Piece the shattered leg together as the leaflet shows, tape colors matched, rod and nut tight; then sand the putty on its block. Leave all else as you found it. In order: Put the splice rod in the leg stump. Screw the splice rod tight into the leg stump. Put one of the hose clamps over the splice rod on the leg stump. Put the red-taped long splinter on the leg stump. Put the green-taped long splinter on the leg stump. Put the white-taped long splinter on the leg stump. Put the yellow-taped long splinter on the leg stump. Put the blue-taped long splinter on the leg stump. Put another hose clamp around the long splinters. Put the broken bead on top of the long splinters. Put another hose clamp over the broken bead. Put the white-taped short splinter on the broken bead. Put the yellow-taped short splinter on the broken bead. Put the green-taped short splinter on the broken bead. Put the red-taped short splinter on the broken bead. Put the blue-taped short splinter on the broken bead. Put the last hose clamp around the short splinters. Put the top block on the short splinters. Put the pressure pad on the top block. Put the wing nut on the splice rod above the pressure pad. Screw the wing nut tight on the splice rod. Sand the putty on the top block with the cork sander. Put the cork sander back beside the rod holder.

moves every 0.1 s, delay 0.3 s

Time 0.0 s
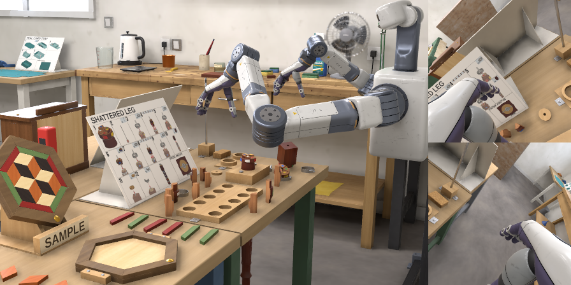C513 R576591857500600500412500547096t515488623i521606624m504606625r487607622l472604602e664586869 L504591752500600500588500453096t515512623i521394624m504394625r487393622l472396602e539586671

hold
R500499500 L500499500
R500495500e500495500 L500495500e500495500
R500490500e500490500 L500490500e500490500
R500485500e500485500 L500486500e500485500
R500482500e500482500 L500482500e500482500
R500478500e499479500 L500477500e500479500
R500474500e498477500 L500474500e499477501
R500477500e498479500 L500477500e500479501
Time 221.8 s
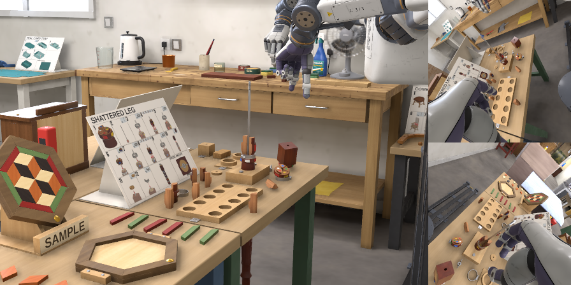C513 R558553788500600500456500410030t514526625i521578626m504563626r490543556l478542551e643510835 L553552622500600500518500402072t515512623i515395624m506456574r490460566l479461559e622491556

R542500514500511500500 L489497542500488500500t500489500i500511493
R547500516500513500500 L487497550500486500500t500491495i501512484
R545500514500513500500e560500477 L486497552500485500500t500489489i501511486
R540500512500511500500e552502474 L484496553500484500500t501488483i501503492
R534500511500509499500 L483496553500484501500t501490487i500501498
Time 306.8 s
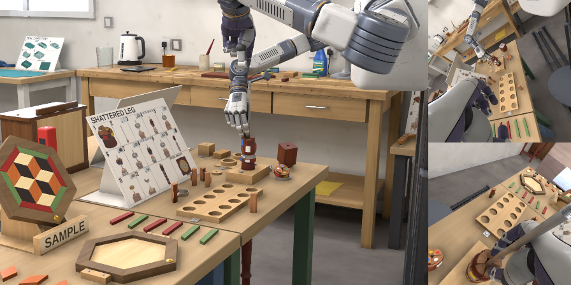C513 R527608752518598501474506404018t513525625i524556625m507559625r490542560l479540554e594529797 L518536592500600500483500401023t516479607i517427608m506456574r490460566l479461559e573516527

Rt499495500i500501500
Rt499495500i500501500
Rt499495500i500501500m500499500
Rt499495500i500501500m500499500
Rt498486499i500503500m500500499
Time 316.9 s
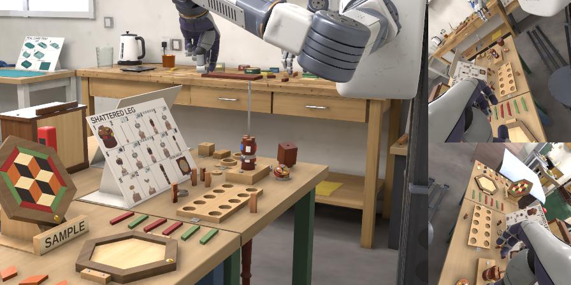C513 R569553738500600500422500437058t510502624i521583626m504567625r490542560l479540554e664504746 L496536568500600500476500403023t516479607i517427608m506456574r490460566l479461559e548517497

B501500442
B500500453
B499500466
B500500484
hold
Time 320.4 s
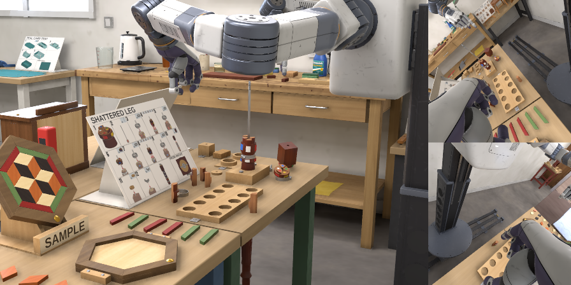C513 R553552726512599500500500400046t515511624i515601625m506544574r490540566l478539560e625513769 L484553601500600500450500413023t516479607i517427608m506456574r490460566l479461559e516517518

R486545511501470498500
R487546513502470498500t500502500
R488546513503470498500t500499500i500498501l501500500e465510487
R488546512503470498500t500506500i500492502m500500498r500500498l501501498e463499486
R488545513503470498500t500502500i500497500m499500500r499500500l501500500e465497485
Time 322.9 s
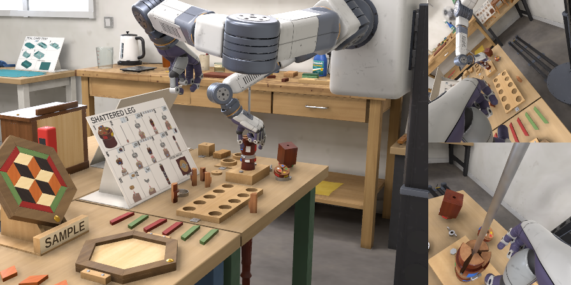C513 R532617743503597526599500489030t515514624i515575625m506544574r490540566l479539560e572533749 L484553601500600500450500413023t516479607i517427608m506456574r490460566l479461559e516517518

Ri500495500
Ri500495500
Ri500494500
Ri500494500
Ri500494500
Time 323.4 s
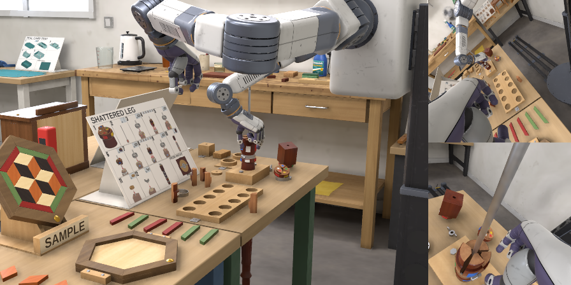C513 R532617743503597526599500489026t515514624i515567626m506544574r490540566l479539560e573533749 L483552601500600500450500413023t516479607i517427608m506456574r490460566l479461559e516517518

Ri501494500
Ri501494500
Ri501494500
Ri500494500
R499501501t500506500i500496499
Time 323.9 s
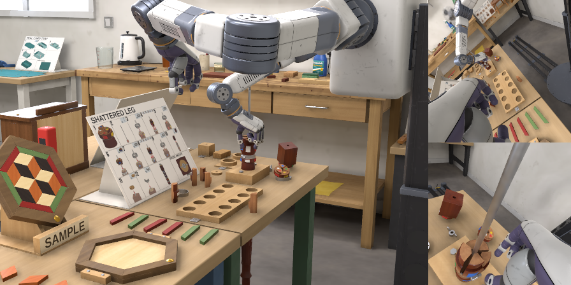C513 R532617743503597526599500489022t515514624i516558626m506544574r490540566l479539560e573533749 L483553601500600500450500413023t516479607i517427608m506456574r490460566l479461559e516517518

R498502501t501514499i502490496m500500498r500500498l500500498
R499503500t500508500i500498500m500499500r500501500l500499500
R499503501t500506500m500500501r500500501l500500501
R499502501t499504500m500500501r500500501l500500501
R499501502t500505500
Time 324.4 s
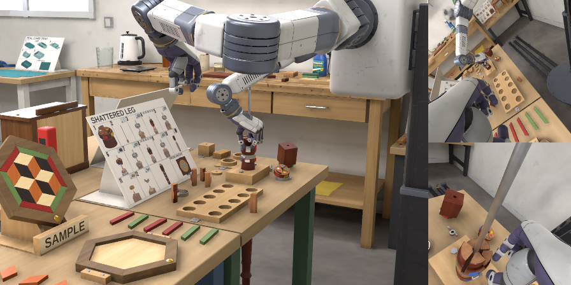C513 R532618743503597526599500489008t516523624i518547624m506544573r490540565l479539559e572534749 L483552601500600500450500413023t516479607i517427608m506456574r490460566l479461559e516517518

R499501502t500506500
R499500503t500506500
Rt500505500
R500499503t500505500
R499499503t500505500
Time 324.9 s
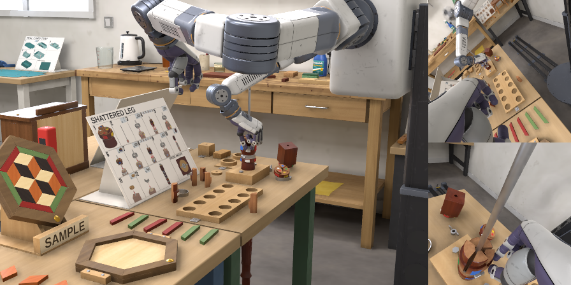C513 R531619744503597526599500489001t515531624i517551625m506543574r490540566l478539560e572534748 L483552601500600500450500413023t516479607i517427608m506456574r490460566l479461559e516517518

R498498502t500505500
R498498501t500505500
Rt500505500
Rt500505500
R500500501t501505498i501495498
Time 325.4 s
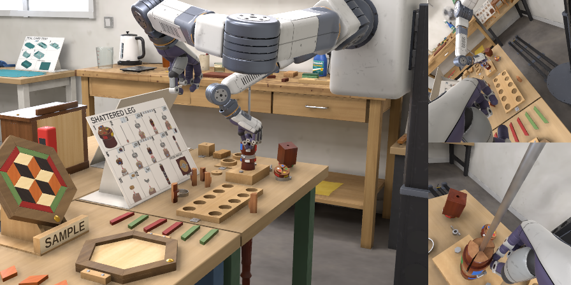C513 R531618745503597526599500489000t515537624i517551625m506543574r490540566l478539560e572534748 L483552601500600500450500413023t516479607i517427608m506456574r490460566l479461559e516517518

Rt501509497i501490497m500500497r500500497l501500497
hold
Rm500500497r500500497
R500500500m500500497r500500497l501500497
R500500499m500500497r500500497
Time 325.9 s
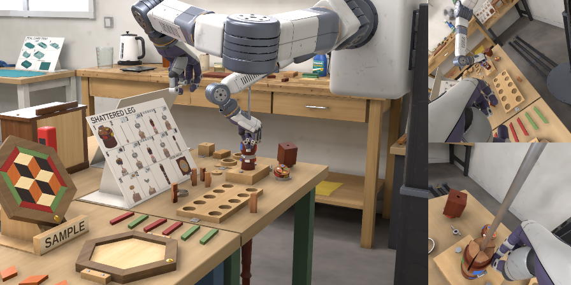C513 R531618745503597526599500489000t514540624i517551625m506544573r490540565l479539558e572534748 L483553601500600500450500413023t516479607i517427608m506456574r490460566l479461559e516517518

R500500498m500500497r500500497
R500500497m500500497r500500497l500501498
R500500497i502491497m500500497
R500500497t502510496i502489496m500500497r500501498l500501498
Rt502512495i502487495m500500497r500501498
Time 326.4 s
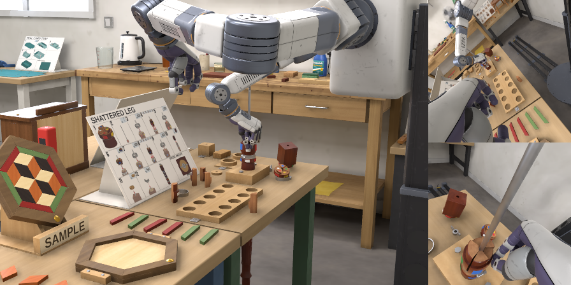C513 R531618745503597526599500489000t514540624i517551625m506544568r490540560l479539554e572534748 L483553601500600500450500413023t516479607i517427608m506456574r490460566l479461559e516517518

R500500498i502488495m500501498l500501499
R500500498t502516494i502486494r499501499
Rt503518494i503484493l500501499
Rt501511497i498491496m500501498r500501498l500501498
Rt502501500i495500500l500501499
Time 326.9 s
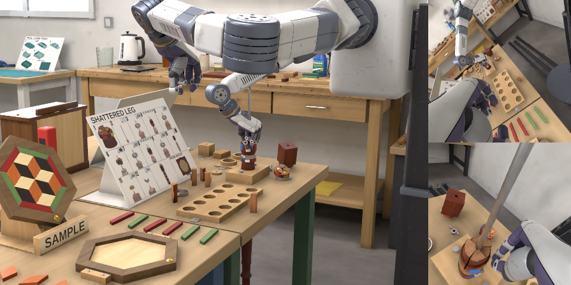C513 R531618744503597526599500489000t514540624i518549625m506544564r491541557l479541552e571534748 L483553601500600500450500413023t516479607i517427608m506456574r490460566l479461559e516517518

Rt504500500m500500501r500501501l500500501
R500498499500502500500m500499504r500500503l501499503
R500492496500506500500t504501499i500499499m500499505r500500504l501498503
R502483493499512500500m500499505r500499503l501499503e502492505
R506474491498519500500t504501500i500501500m500499504r500499503l500499503e509488511
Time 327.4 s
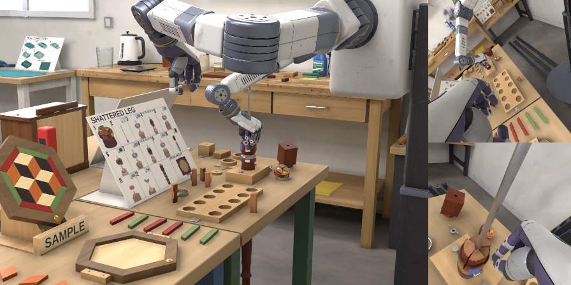C513 R531618743503597526599500489000t510542624i518549625m506545563r490542557l478542551e571534748 L483553601500600500450500413023t516479607i517427608m506456574r490460566l479461559e516517518

R511466492497525501500t504503499i501501500e517487517
R516461495497528501500m500500501e527485522
R519459498497529501500e534483524
R521459499497530502500i500501500e538484524
R521459499497530502500m500500499l500500499e541484522
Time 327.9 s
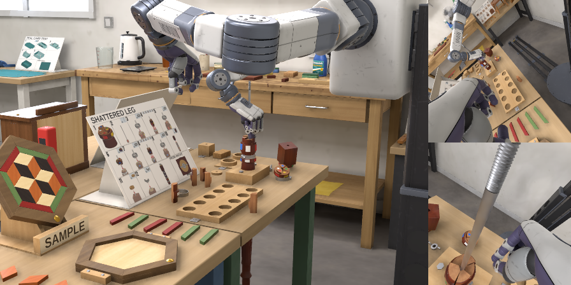C513 R534606740509597521591500459000t510540623i519547624m506543569r490541562l479540556e575530752 L483552601500600500450500413023t516479607i517427608m506456574r490460566l479461559e516517518

R521459499497530502500r500500499e542485519
R521458499498530502500t503503499i500502500e545484517
R522459499498530502500e547485514
R521459499498530502500e549485511
R521459499498530503500t503502499e551485508
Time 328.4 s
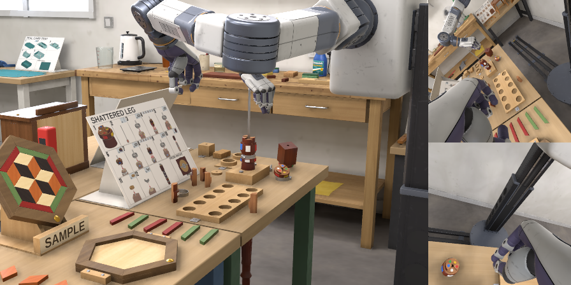C513 R545584738514598511558501419000t511540623i519547624m506543569r490541561l478540555e595521764 L483552601500600500450500413023t516479607i517427608m506456574r490460566l479461559e516517518

R522460498499530503500e555484505
R523461499499530503500i501502500
R525465500499530502500i501503501 L500499500
R528471501500529502500
R531477503500529503500
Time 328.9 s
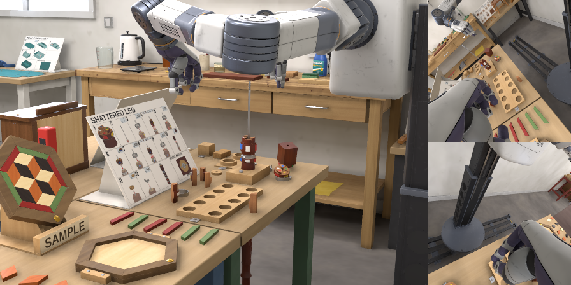C513 R556563737512599502508501400000t511539623i519547624m506543569r490541561l478540555e621513769 L483553601500600500450500413023t516479607i517427608m506456574r490460566l479461559e516517518

R534484505500529503500
R537490506501530503500i500502500
R540496507501530502500
R542501508501529502500
R540504509502527502500
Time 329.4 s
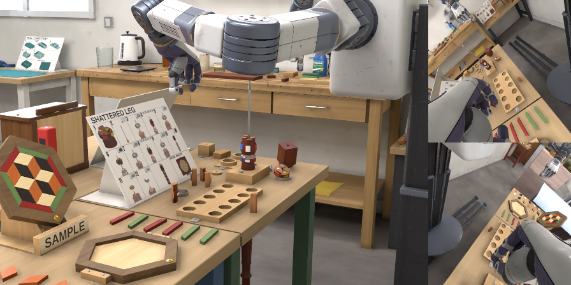C513 R571550739506600497456500410000t511540622i520548625m506543569r490541561l478540555e652510764 L483552601500600500450500413023t516479607i517427608m506456574r490460566l479461559e516517518

R537504508502524502500e551502454
R532504507502521501500t502502500e541502457
R527504506501518501500e531502462
R522504505501514500500i500503501e523500469
R517503504501511500500t502502499e517500475
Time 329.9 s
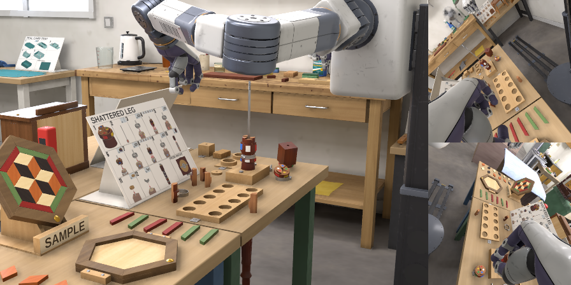C513 R591551743501600498419500441000t511540622i520547624m506543569r490541561l478540555e684509742 L484552601500600500450500413023t516479607i517427608m506456574r490460566l479461559e516517518

R513502503501508500500e511500482
R508501502500505500500i500502500e507501489
hold
hold
hold
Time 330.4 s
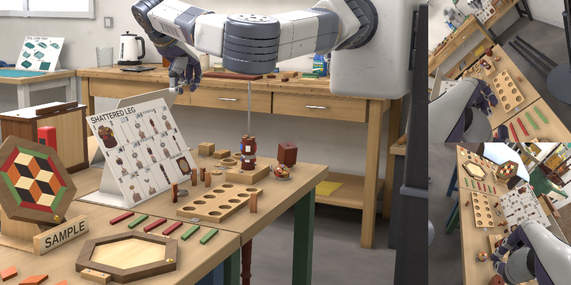C513 R601553745500600500408500460000t511540622i520548625m506543569r490541561l478540555e696510726 L484552601500600500450500413023t516479607i517427608m506456574r490460566l479461559e516517518

B500497500
B500486500
B500471500
B500458500
B501449500
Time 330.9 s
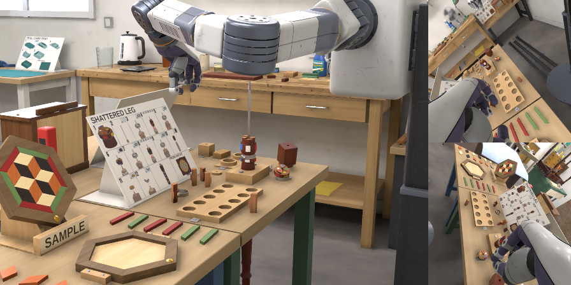C513 R601552745500600500408500461000t511539622i520547624m506543569r490541561l478540555e697510726 L484553602500600500450500413023t516479607i517427608m506456574r490460566l479461559e516517519

B501446500
B500449500
B500457500
R499498496501500500500 B500470500
B500486500
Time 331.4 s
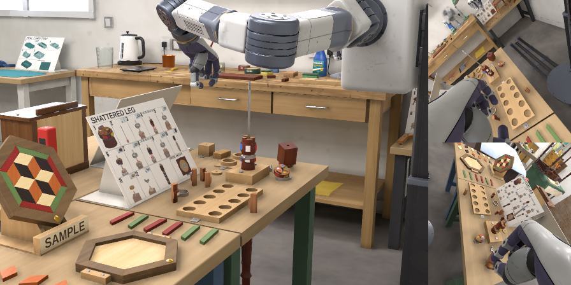C513 R614553769500600499408500461000t511539622i520547624m506543569r490541561l478540555e707510746 L496552625500600500450500413023t516479607i517427608m506456574r490460566l479461559e527517539

B500498506
B500502519
B500501536
B500500550
B500500560
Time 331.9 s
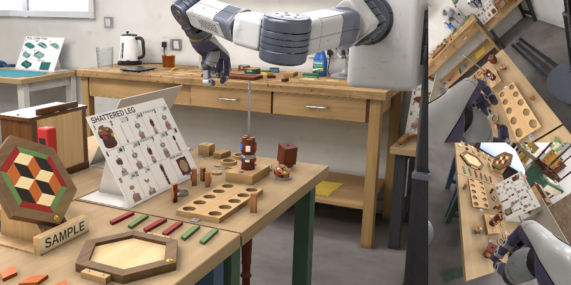C513 R618553778500600500409500459000t511539622i520547624m506543569r490541561l478540555e714510759 L502552633500600500451500413023t516479607i517427608m506456574r490460566l479461559e534517551

B500499565
B500499564
Ri500503501 B500500559
B500500548
R500500500 B500500534
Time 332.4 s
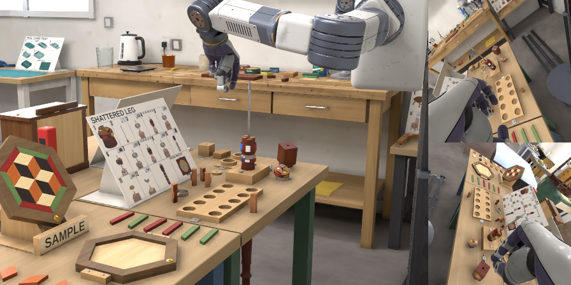C513 R593553773500600500419500441000t511539622i520547624m506543569r490541561l478540555e693510773 L510552606500600500471500404023t516479607i517427608m506456574r490460566l479461559e557517534

B500500517
Ri500502500
hold
hold
hold
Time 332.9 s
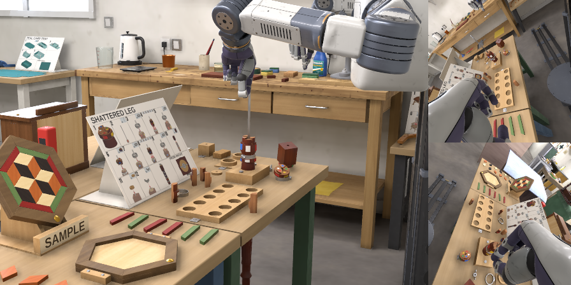C513 R577553767500600500428500431000t511540622i520549625m506543569r490541561l478540555e673510782 L518552590500600500484500401023t516479607i517427608m506456574r490460566l479461559e578517525

R499500499 L500499500
R491499500500498500500 L500492500
R480499500499496499500 L500485500
R466498500499493498500 L499477501
R455497499498490498500 L499473501
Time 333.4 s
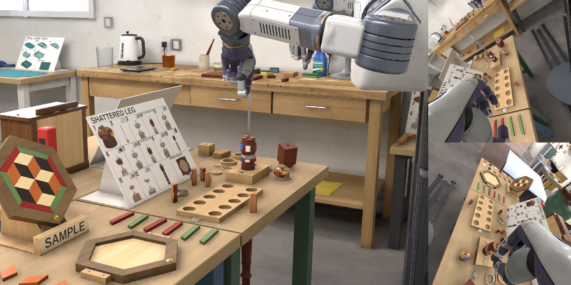C513 R577553767500600500428500431000t511540622i520548625m506543569r490541561l478540555e674510782 L518552591500600500484500401023t516479607i517427608m506456574r490460566l479461559e577517525

R447496498498488498500 L499475500
R443496498498488498500 L499479500
R443496497499488498500 L499485500
R443496497499488498500 L500490500
R442495497499487498500
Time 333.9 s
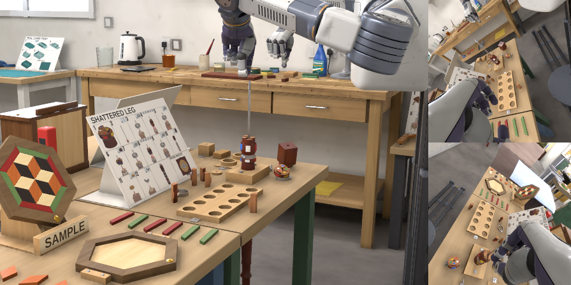C513 R556551766504600497440500420000t511540622i520548625m506543569r490541561l478540555e651509796 L518540591500600500484500401023t516479607i517427608m506456574r490460566l479461559e575517526

R443497498499487497500 L500499499
R444503497499486497500e428500494 Le500501500
R447512494499485497500
R461527492499484497500
R475543489499483496500
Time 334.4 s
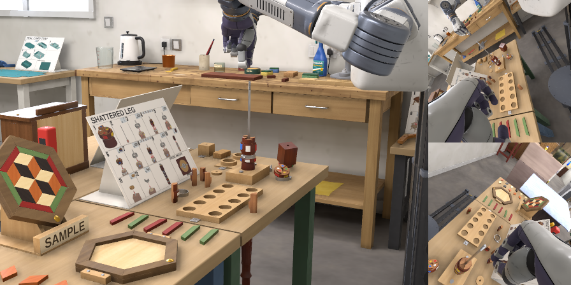C513 R527549765509599496460500408000t511540622i520548625m506543569r490541561l478540555e612510802 L518536591500600500484500401023t516479607i517427608m506456574r490460566l479461559e573517526

R491551489500485497500
R501554489500486498500e481516491 L501499501
R506555490500487498500e486515492
R506556489500488497500
R506555488500488497500
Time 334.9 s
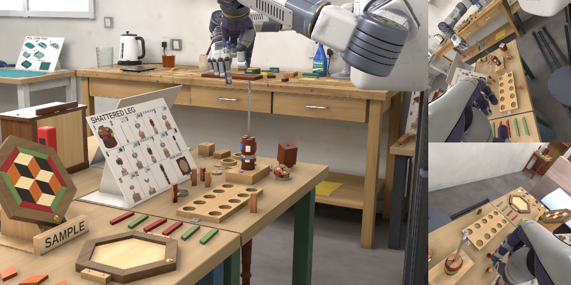C513 R512568760517599498487500401000t511540622i520548625m506543569r490541561l478540555e584515795 L518537591500600500484500401023t516479607i517427608m506456574r490460566l479461559e573517526

R506554488500488497500
R505550489501489497500
R505545491501490498500
R505539492501491498500e484516485
R504534493500492499500e486514486
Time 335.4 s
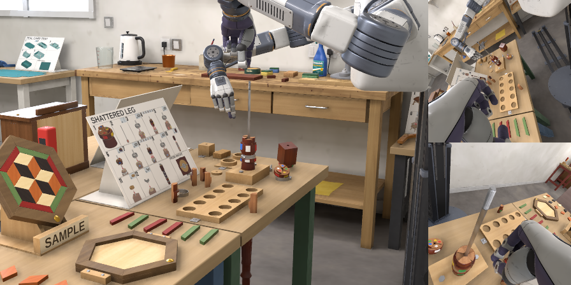C513 R516597754522597502509499400000t511540622i520548625m506543569r490541561l478540555e576526789 L518536591500600500484500401023t516479607i517427608m506456574r490460566l479461559e573518526

R503527495500494499500e491510489
R504522497501496499500
R503516499501498500500
R503514499500499500500
R503511500
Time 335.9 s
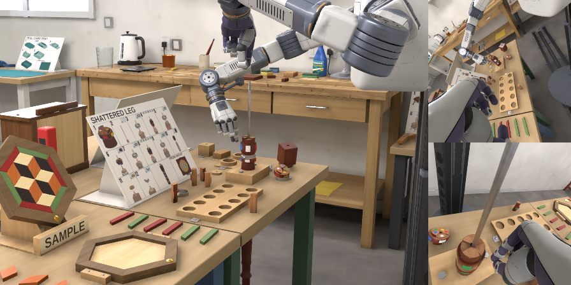C513 R518615751525597506523500403000t511540622i520548625m506543569r490541561l478540555e569534782 L518536591500600500484500401023t516479607i517427608m506456574r490460566l479461559e573518526

R502509500
hold
Rt501501500
hold
hold
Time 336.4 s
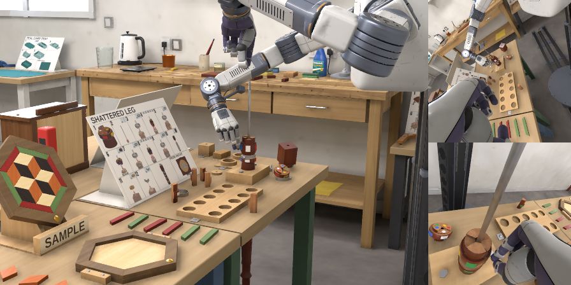C513 R519621751525597506525500403000t511540622i520548625m506543569r490541561l478540555e568538780 L518536591500600500484500401023t516479607i517427608m506456574r490460566l479461559e573518526

R501501501
R501502501
R501503501
R500503501
R501503500
R501502500t502502499
R502501501
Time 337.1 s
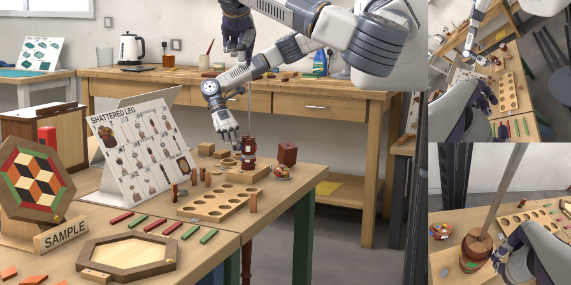C513 R520622751525597506525500403000t511539622i520548625m506543569r490541561l478540555e568538780 L518536591500600500484500401023t516479607i517427608m506456574r490460566l479461559e573518526

R503500501
R503500501t502502500
R503500501
R503500501
R503500501
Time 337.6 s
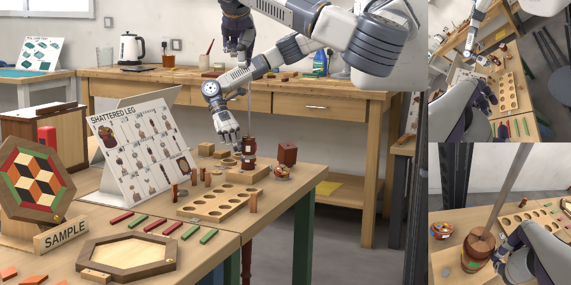C513 R521622751525597506525500403000t511540622i520548625m506543569r490541561l478540555e569539780 L518536591500600500484500401023t516479607i517427608m506456574r490460566l479461559e573518526

R504500501
R504500501
hold
hold
hold
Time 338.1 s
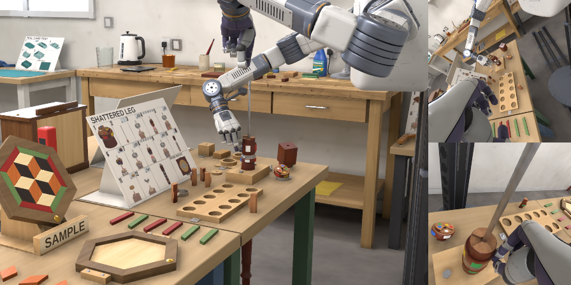C513 R521622752525597506525500403000t511540622i520548625m506543569r490541561l478540555e570538781 L518537591500600500484500401023t516479607i517427608m506456574r490460566l479461559e573518526

R502500501
R501500500
R500500500
R500500500
R499500500
R499500499
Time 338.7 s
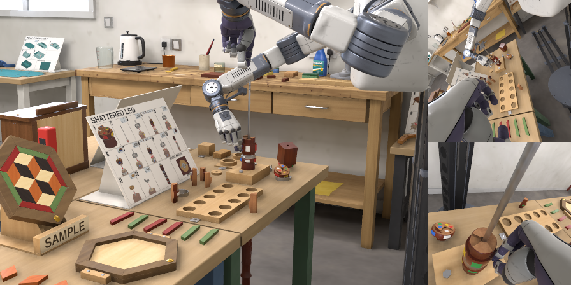C513 R521622752525597506525500403000t511540622i520548625m506543569r490541561l478540555e569538781 L518536591500600500484500401023t516479607i517427608m506456574r490460566l479461559e573518526

R498500499
hold
hold
hold
R496495500500504500500t502498500i501505501
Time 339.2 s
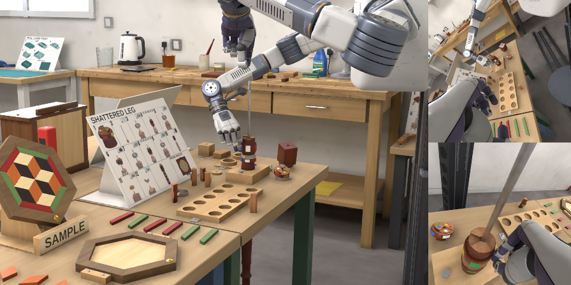C513 R521622751525597506525500403000t511540622i520548625m506543569r490541561l478540555e569539780 L518536591500600500484500401023t516479607i517427608m506456574r490460566l479461559e573518526

R492489500500510499500t501484502i499518504m500500502r500500502l501500502
R488482505500518498500t501469502i499537504m500500505r500499503l501499503
R485480513500524497500t501468500i498535501m500500505r500498503
R483483525500528496500t501480499i497523497r500500502l500500502e507491508
R486489534500530495500t501492499i497510497r500500502e508493508
